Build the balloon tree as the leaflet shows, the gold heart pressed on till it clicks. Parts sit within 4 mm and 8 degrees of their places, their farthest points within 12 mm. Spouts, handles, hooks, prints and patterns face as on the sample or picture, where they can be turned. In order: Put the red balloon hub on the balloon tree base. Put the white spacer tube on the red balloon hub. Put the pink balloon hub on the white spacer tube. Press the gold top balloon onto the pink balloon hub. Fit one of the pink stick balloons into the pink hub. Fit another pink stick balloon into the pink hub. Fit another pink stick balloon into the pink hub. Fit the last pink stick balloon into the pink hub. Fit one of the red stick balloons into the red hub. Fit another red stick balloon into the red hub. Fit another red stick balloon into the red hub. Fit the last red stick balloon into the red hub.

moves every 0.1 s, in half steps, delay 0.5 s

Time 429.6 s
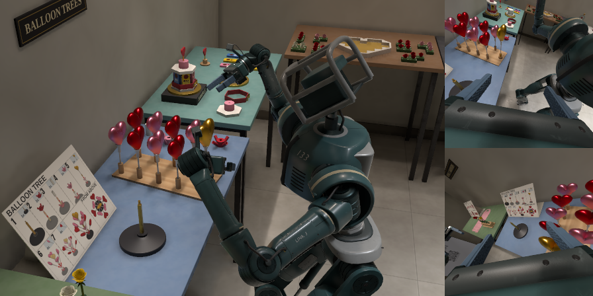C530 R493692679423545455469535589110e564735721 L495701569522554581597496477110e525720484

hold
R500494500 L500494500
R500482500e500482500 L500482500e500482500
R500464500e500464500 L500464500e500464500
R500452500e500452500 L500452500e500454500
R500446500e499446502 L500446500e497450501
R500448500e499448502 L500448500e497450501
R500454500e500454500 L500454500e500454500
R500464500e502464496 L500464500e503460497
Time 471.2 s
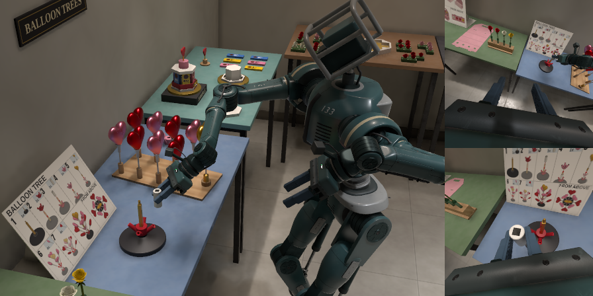C530 R448747589426564478471500596025e504697673 L540684507422561510513500599055e653675515

R501498503
R499498506501502498500
R499498506
hold
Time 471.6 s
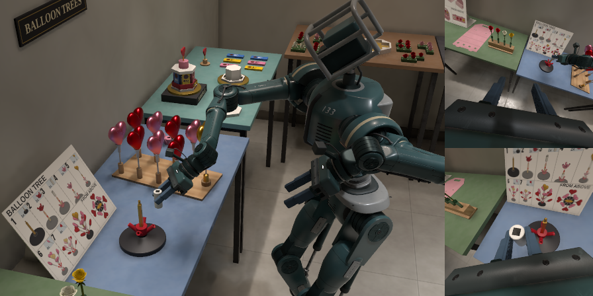C530 R449747588426564478471500596025e505697672 L541684507422562510513500599055e654675514

hold
R499500502
hold
hold
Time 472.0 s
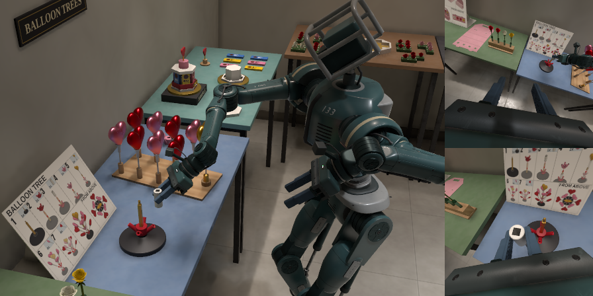C530 R449747589427564478471500596025e505697673 L541684507422562510513500599055e654675514

hold
R488500508
R471500520
R454502534
R444502543
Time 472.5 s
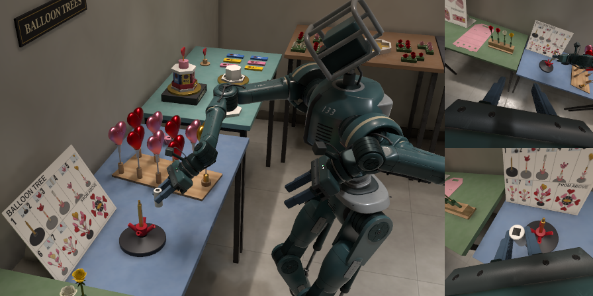C530 R449747589427565479472500596025e505697673 L541684507422562510513500599055e654675514

R439502543
R443504540
R458512530
R476520520501500503500
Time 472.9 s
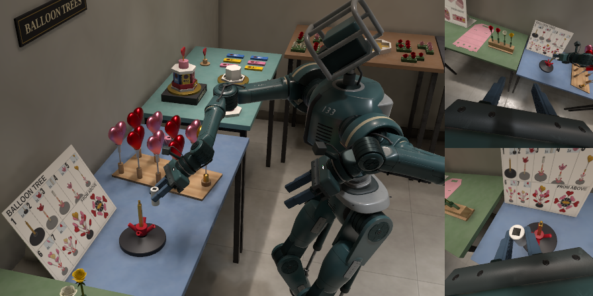C530 R445747592427565479472500596025e505697674 L541684506422562510513500599055e654675514

R490526509
R497528503
R501528498
R502526501
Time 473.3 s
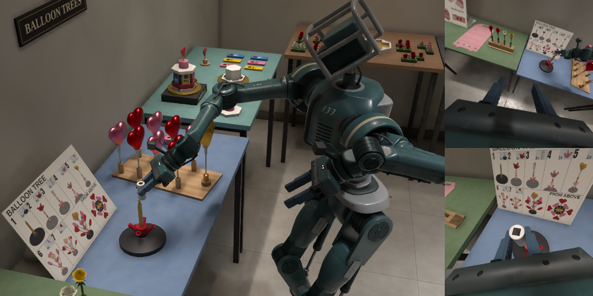C530 R433748601427565478472500596025e504698679 L541684507422562510513500599055e654675514

R500518500
hold
R501502498
hold
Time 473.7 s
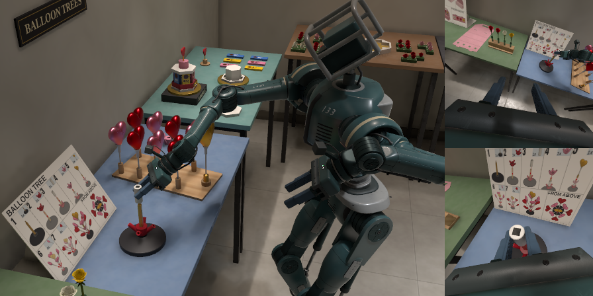C530 R430753602426564479472499596025e504701679 L541684507422562510513500599055e654675514

hold
hold
R502500501
hold
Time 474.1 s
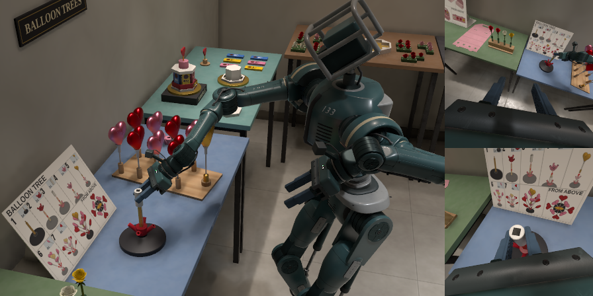C530 R430756602426564479472499596025e505703678 L541684507422562510513500599055e654675514

R499500502
hold
R497500501
R498500499
R499500497
R502500496
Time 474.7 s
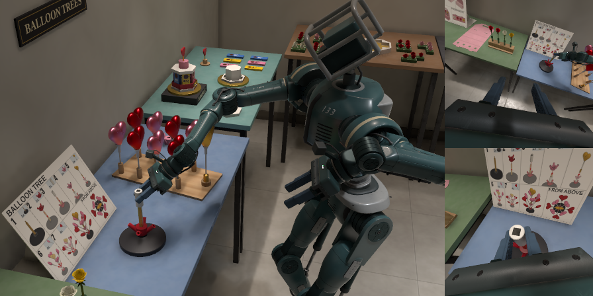C530 R431756602426564479472499596025e505703679 L541684507422562510513500599055e654675514

R501504498
R502506501
hold
R500502500
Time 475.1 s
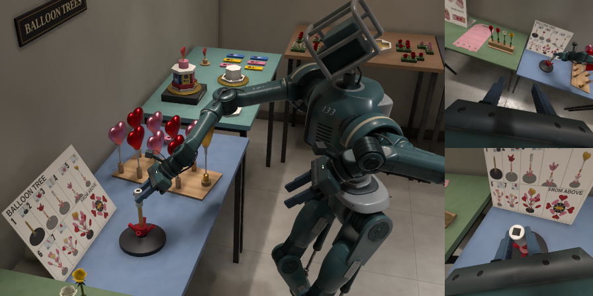C530 R430756602426564479472499596025e505703678 L541684507422562510513500599055e654675514

hold
hold
R500508500
R500518500
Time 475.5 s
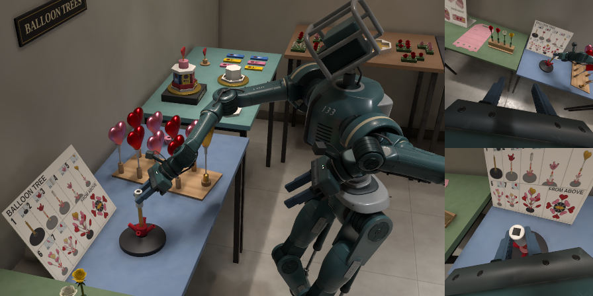C530 R431757602426564479472499596025e505703678 L541684507422562510513500599055e654675514

R500530500
R500540500
R500544500e506518487
R501544498
R500542500
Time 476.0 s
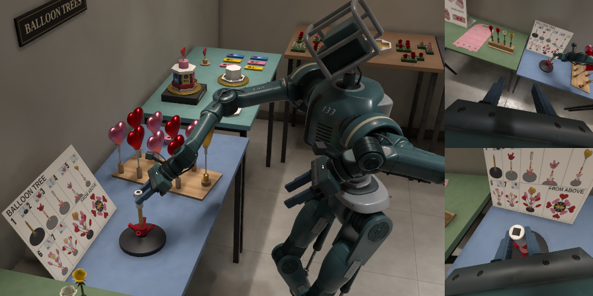C530 R431758602426564479472499596025e505704678 L541684507422562510513500599055e654675514

R501546498
R500540500
R501532498
R500524500
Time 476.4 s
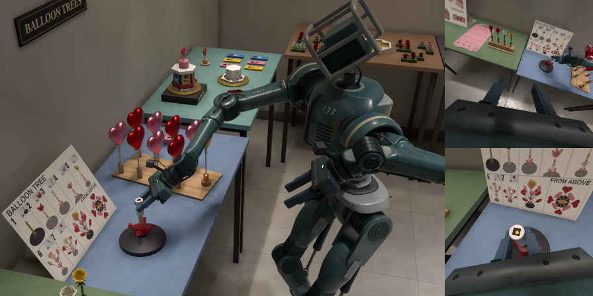C530 R430767602426564479472499596025e506707676 L541684507422562510513500599055e654675514

R503518499
R500510500
hold
hold
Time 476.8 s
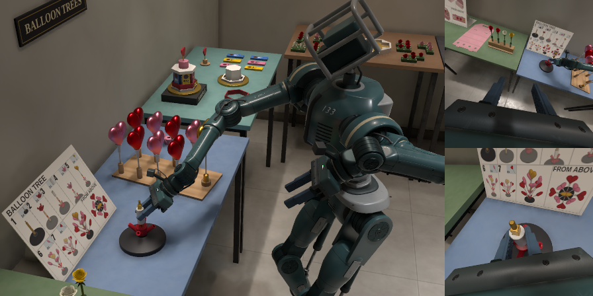C530 R430775602426564479472499596025e508712674 L541684507422562510513500599055e654674514

R500500500500500500525
hold
hold
hold
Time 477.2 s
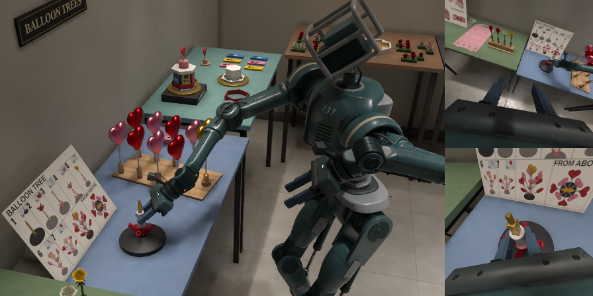C530 R430778602426564479472499596025e509715672 L541684507422562510513500599055e654674514

hold
hold
hold
hold
R512488503
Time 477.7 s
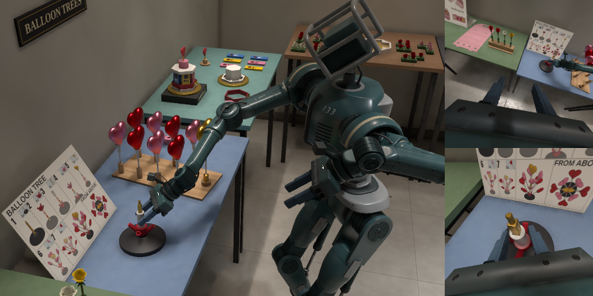C530 R431778602426564479472500596045e509715672 L541684506422562510513500599055e654674514

R525474507
R536458514500502500500
R541446521499504497486
R535428531499508497500e484452552
R525414542500514496500e486442551
R520404548499516493500e490442548
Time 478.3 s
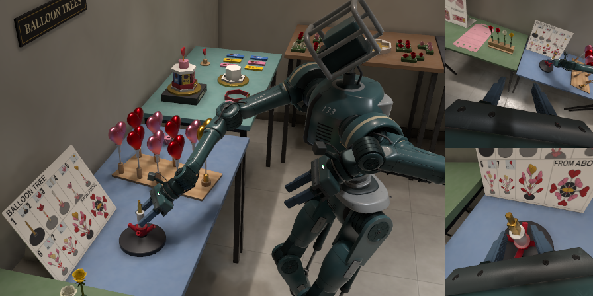C530 R431778602426564479472499596050e508714673 L541684507422562510513500599055e654674514

R520402555499518493500e495444555
R519412565499518493500e500452559
R520426579499518493500e505456568
R520438592499518493500
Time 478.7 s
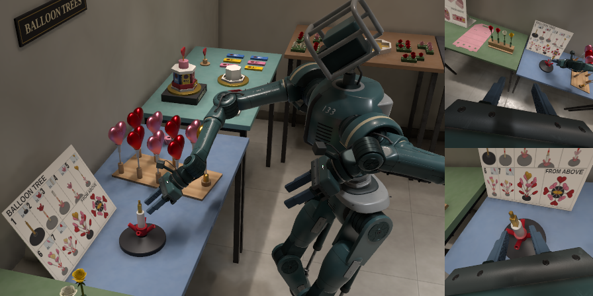C530 R439766607426565480474500597038e505707684 L541684507422562510513500599055e654675514

R524450603499518493500
R525460607499516493500
R523470611499514493500
R522476613500514496500
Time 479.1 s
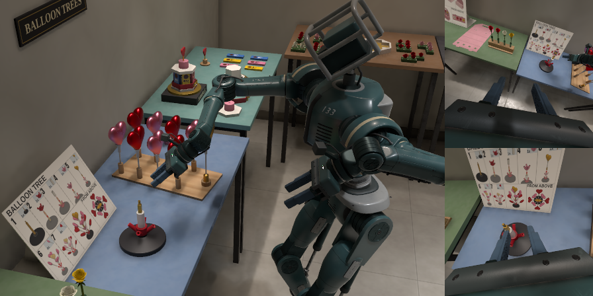C530 R444747618427568489487502599036e504696696 L541684507422562510513500599055e654675514

R522480613500514496500e545484586
R522484613501514494500
R523486611501514494500
R523490611500514496500
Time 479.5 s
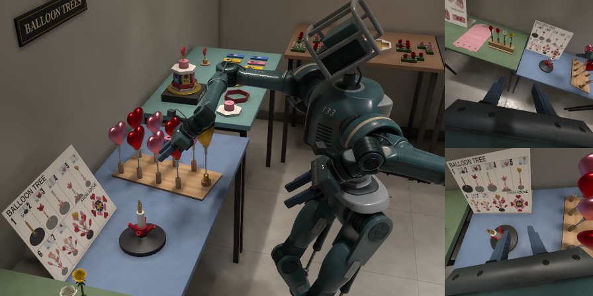C530 R449736639429571496499504600036e507690713 L541684507422562510513500599055e654675514

R522490613500512496500
R523492615500512496500
R524494614498512495500
R522496613500512496500
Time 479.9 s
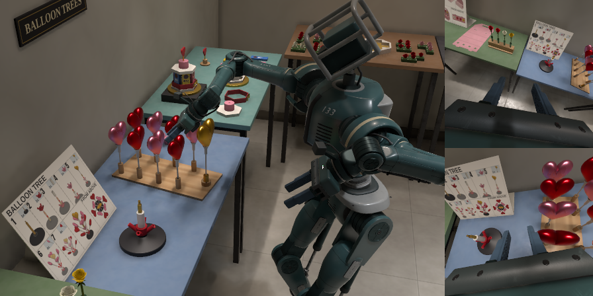C530 R454731663432573503509504600036e517687732 L541684507422562510513500599055e654675514

R520500612500512496500
R521504615500514496500
R520506614500514496500
R518508613500514496500
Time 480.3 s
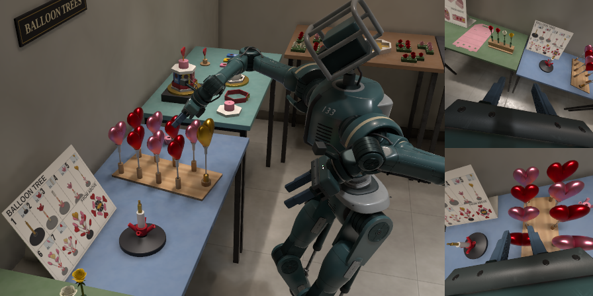C530 R458729683435575508516504599036e531688747 L541684507422562510513500599055e654675514

R515514614499514493500
R513522613499514493500
R510528610500514496500
R505540607500516496500e534510508 Le500498500
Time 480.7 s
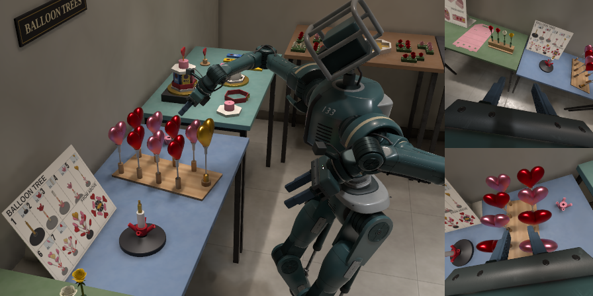C530 R463729710439578513527505596036e548691758 L541684507422562510513500599055e654675514

R499552600499518493500
R490566587499518493500
R484582571499516493500
R473592547500514496500
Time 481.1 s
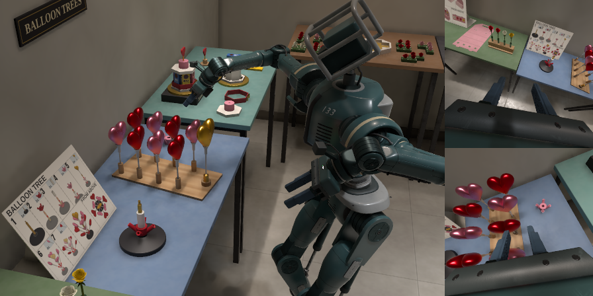C530 R467732734444580518536504593036e562692763 L541684507422562510513500599055e654675514

R465600528500514496500
R460604515500514496500
R460606511498514495500
R463600510497512497500
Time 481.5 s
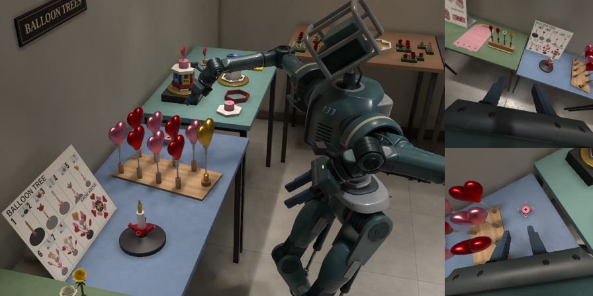C530 R466743756450583524548503588036e566693764 L541684507422562510513500599055e654675514

R468588508499510497500
R476564505499508497500
R485540500e464508477
R493520501500502500500
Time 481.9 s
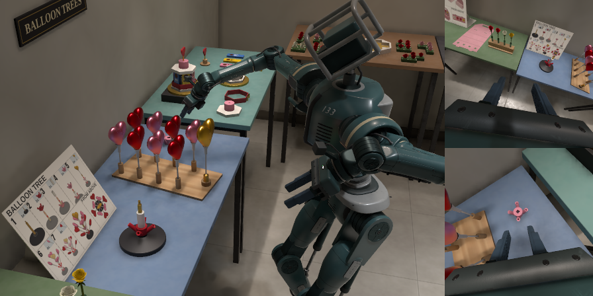C530 R460763764456585529557502582036e554693761 L541684507422562510513500599055e654675514

R496508500
hold
hold
hold
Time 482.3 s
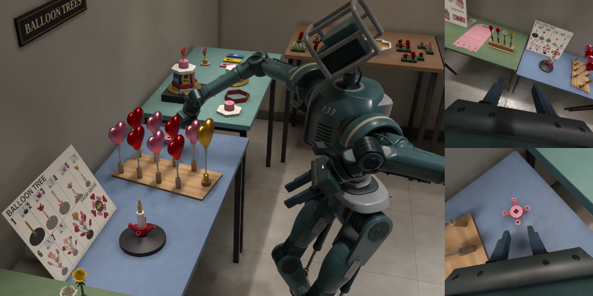C530 R453781766461587531563501577036e540697754 L541684507422562510513500599055e654675514

R500500500
hold
hold
R494510504
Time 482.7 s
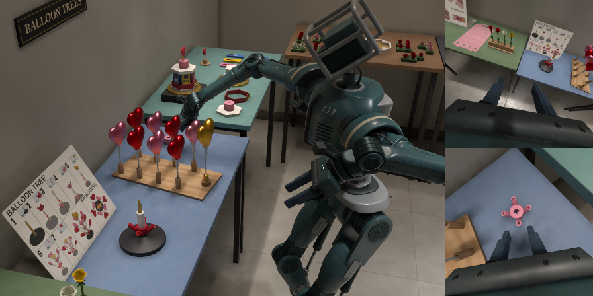C530 R452784766461587531564501577036e537697752 L541684507422562510513500599055e654675514

R490520509
R484532511
R481538513
R483540514
R485536513
R489530510
R490522509
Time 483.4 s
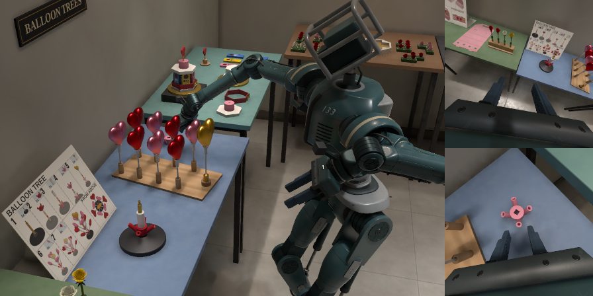C530 R451786767461587531564501577036e535699751 L541684506422562510513500599055e654675514

hold
R497504501
hold
R500500500500500500474
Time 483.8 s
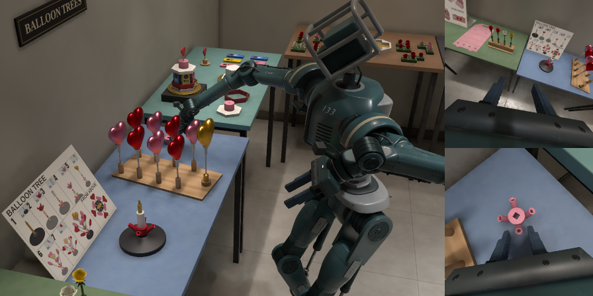C530 R447794770461587531564501577036e530704745 L541684507422562510513500599055e654675514

hold
hold
hold
hold
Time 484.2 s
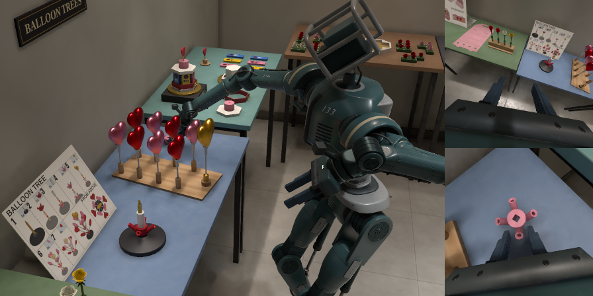C530 R445797771461587531564501577036e528707742 L541684507422562510513500599055e654675514

hold
R502500501500500500495
hold
R500500500
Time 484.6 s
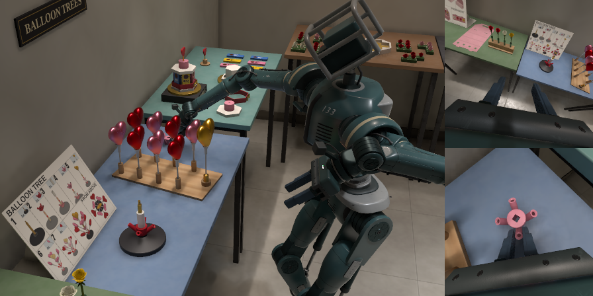C530 R445797771461587531564501577015e528707742 L541684507422562510513500599055e654675514

hold
hold
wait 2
R500484500
R500464500
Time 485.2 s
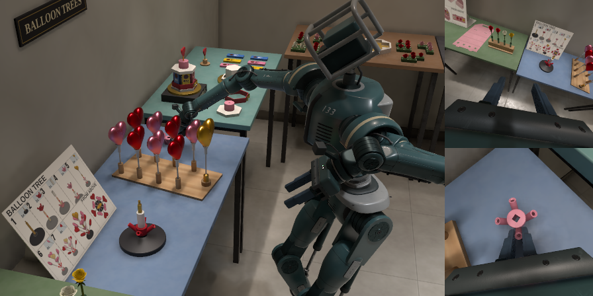C530 R446797771461587531564501577014e528707743 L541684507422562510513500599055e654675514

R499440497500498500500
R499426488500496500500
R498410479500492500500
R499400473500488500500
R499394469500484500500
R499394467500484500500
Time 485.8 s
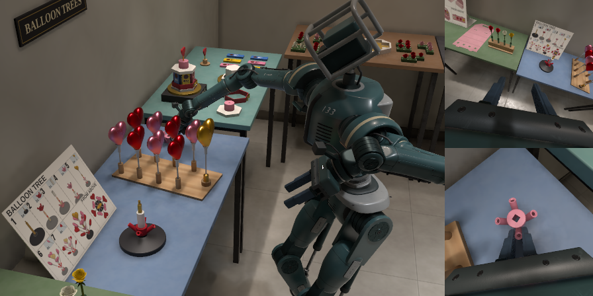C530 R446794771461587531564501577014e529705744 L541684507422562510513500599055e654675514

R498394466500484500500
R498394466500484500500
R497396462500482500500
R498400455500480500500
